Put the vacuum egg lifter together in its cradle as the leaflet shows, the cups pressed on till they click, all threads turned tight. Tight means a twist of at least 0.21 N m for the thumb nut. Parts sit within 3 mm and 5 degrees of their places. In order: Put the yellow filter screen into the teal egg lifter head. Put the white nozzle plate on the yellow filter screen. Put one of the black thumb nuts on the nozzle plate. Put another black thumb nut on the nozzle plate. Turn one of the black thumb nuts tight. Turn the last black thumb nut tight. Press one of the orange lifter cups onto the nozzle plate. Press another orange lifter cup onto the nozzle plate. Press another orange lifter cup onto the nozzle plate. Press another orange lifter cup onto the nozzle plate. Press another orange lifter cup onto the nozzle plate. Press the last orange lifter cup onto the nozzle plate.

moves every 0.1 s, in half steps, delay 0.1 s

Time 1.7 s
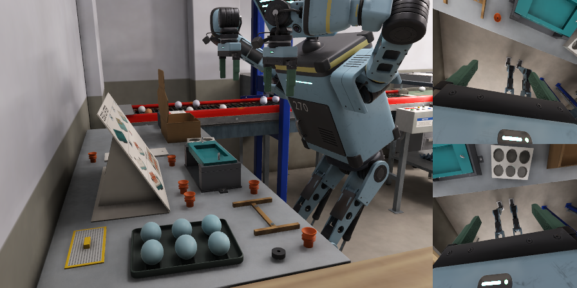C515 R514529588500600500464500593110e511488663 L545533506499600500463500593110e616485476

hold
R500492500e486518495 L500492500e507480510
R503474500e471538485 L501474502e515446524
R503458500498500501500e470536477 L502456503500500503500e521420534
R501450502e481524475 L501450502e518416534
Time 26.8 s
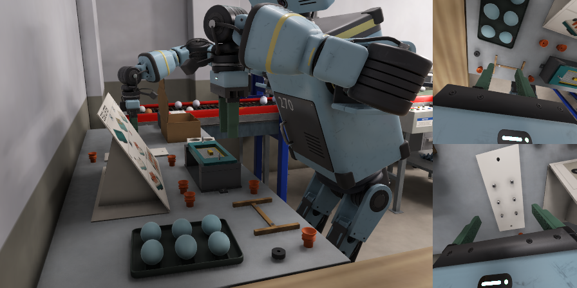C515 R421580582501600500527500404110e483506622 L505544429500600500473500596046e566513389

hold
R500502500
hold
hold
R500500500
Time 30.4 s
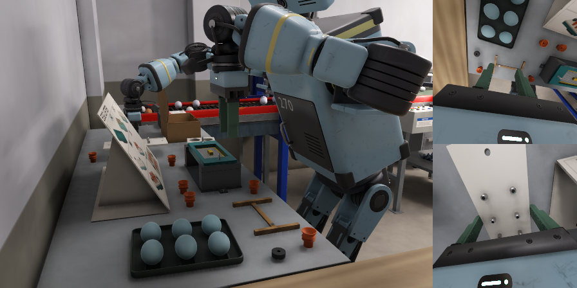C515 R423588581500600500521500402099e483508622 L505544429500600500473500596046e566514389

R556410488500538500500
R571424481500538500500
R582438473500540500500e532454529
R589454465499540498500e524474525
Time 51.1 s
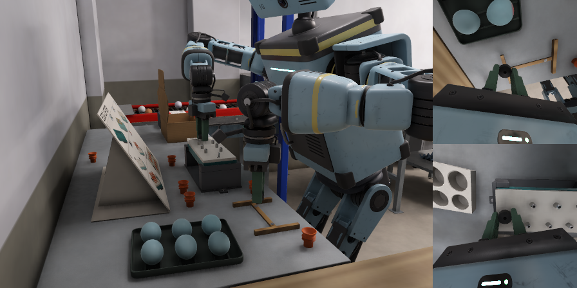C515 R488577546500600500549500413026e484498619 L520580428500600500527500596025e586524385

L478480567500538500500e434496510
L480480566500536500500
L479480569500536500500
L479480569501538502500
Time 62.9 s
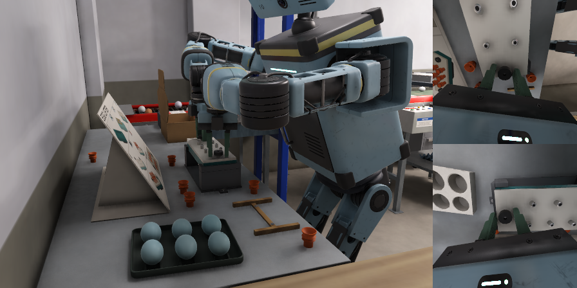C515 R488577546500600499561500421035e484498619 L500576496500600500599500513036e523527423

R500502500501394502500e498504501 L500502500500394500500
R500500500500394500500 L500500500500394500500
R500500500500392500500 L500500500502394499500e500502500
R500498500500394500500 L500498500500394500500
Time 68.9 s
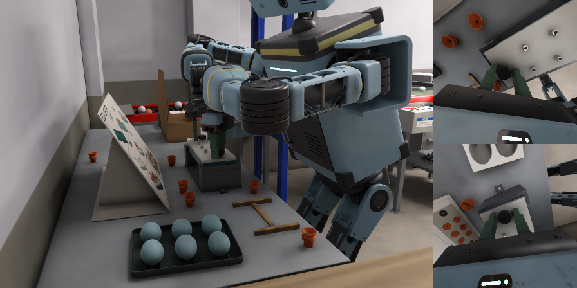C515 R488577546500600500596500527036e483500620 L500577496499600500526500597036e523529423

R500500500500392500500e500502503 L500500500499392498500
R499500498501394502500 L500498500499392498500
R500500500501392502500 L500500500500392500500e500502500
R500500500500392500500 L500500500500392500500
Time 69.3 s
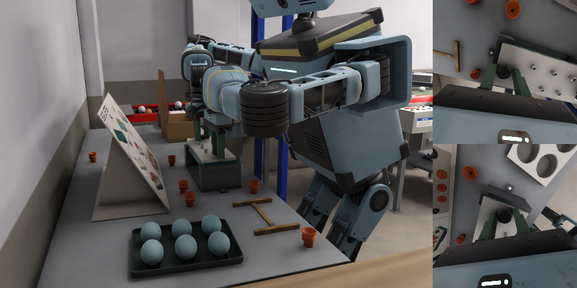C515 R488577546500600500558500582036e483501620 L500577496500600501458500591036e523531423

R500500500500394500464 L500500500500394500464
R500500500500394500500e500502500 L500500500499392498500
R500500500500408500500 L500500500500408500500
R501500502500480500500 L498500501501480502500
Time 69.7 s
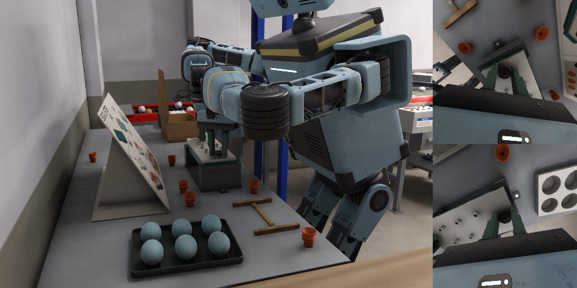C515 R488577546500600500483500598026e483502620 L500577496500600500406500534025e523532423

R501500502500560500500 L498500501500562500500
R501500502500598500500e500492497 L498500501500600500500e498486497
R501500502500608500500 L498500501501608502500
R501500502500608500500e500494497 L498500501501608502500
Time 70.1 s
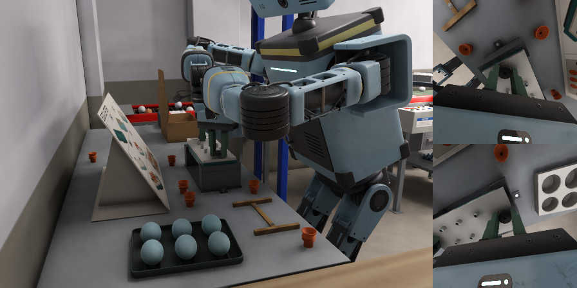C515 R488577546500600500504500600025e483502620 L500577496500600500416500554025e523531423

R501500502500608500500 L498500501501608502500
R501500502499608498500e502492496 L497500502501608502500
R500500500499608498500 L497500502501608502500
R500500500500608500500 L497500502503608500500
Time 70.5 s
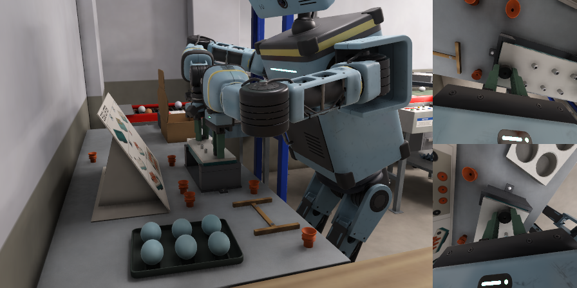C515 R488577546500600500580500560025e483500620 L500577496500600500489500599025e523529423

R500500500499608498500e502494499 L498500504503610500500e500490497
R500500500499606498500 L498500504503608500500
R500500500499608498500 L498500504503610500500
R500500500499608498500e502492499 L498500504503610500500
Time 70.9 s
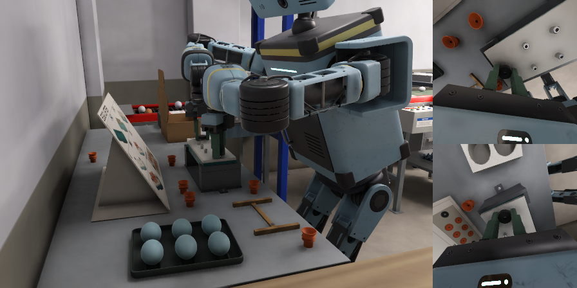C515 R488577546500600500600500494025e483500620 L500577496500600500554500584025e523528423

R500500500499606498500 L498500504503608500500
R500500500499608498500 L499500506503610500500
R500500500499608498500e501494502 L499500506503610500500
R500500500499608498500 L499500506503610500500
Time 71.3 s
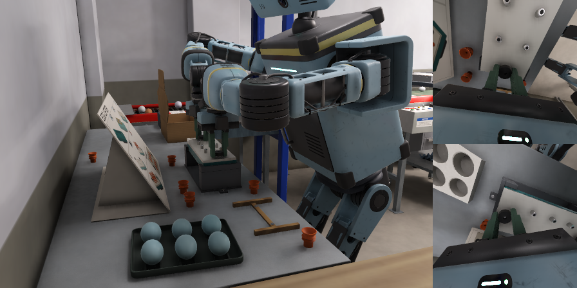C515 R488577546500600500566500425025e483499619 L500577496500600499598500520025e523527423

R500500500499606498500 L499500506503610500500e499492498
R498500501498608501500e502492496 L499500506502610499500
R498500501498608501500 L501500504502610499500
R498500501500608500500e502490496 L501500504502610499500
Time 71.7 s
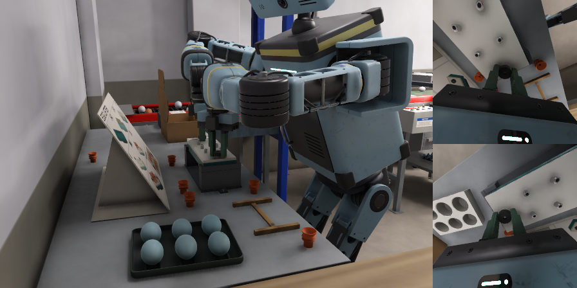C515 R488577546500600500492500400025e484497618 L500577496499600500583500444025e523526423

R498500501499606498500 L501500504502608499500
R498500501500606500500 L500500503502608499500
R498500501500600500500e503490498 L500500503502602499500e502492499
R500500500500564500500 L500500503502564499500
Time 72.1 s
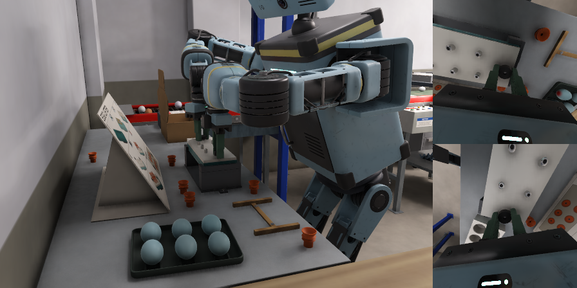C515 R488577546500600500423500436025e484496618 L500577496499600500517500402025e523525422

L500500503502524499500
hold
R500500503500500500500
hold
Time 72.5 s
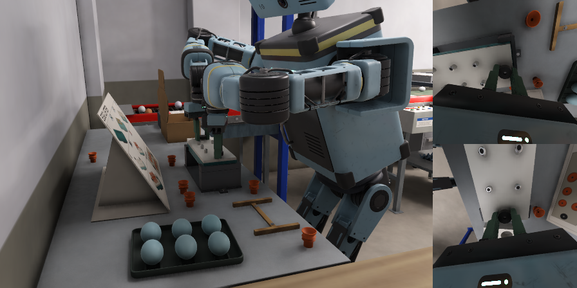C515 R488577546500600500409500460025e484495618 L500577496499600500489500401025e523524422

R498500501500500500511 L500500503502500499511
L500500503502498499500
R501500502500490500500 L500500500500490497500
R502500499500454500500 L502500499499454498500
R500500500500416500500 L502500499500416500500
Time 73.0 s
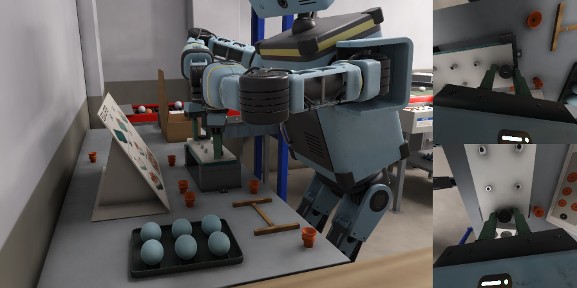C515 R488577546500600500412500453036e484495618 L500577496500600501495501400036e523525423

R500500500501398502500e498504501 L500500500500398500500
R500500500500394500500 L500500500500392500500
R500500500500394500500 L500500500500394500500e500500500
R500500500500392500500 L500500500499392498500
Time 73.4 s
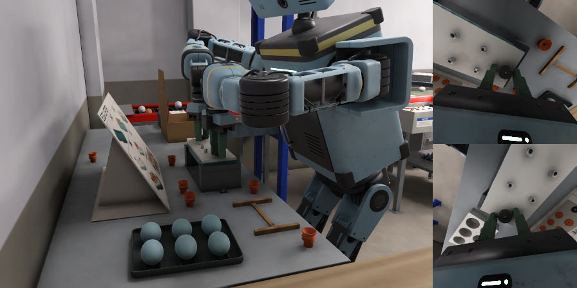C515 R488577546500600500457500410036e484496618 L500577496500600501557501418036e523526422

R500498500500392500500e500500500 L498500501499392498500
R500500500500394500500 L500500500500394500500
R500500500498394501500 L500500500500394500500
R502500499500392500500 L500500500502392499500
